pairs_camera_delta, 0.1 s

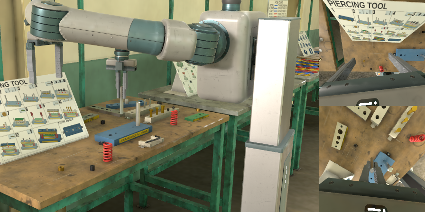R -171 -47 1889, -3 97 25, 98 7 -17, 15. L -408 -105 1509, -2 97 24, 44 -21 87, 128. Base. Camera 579, 3 -97 -24

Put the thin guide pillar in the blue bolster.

R: position x=-13 y=+31 z=-79 rotation rx=-0.3 ry=-0.1 rz=+0.1 grip=-15 | L: position x=+0 y=+0 z=+0 rotation rx=+0.1 ry=+0.0 rz=+0.1 | base forward=+0 left=+0 turn_left=+0.0
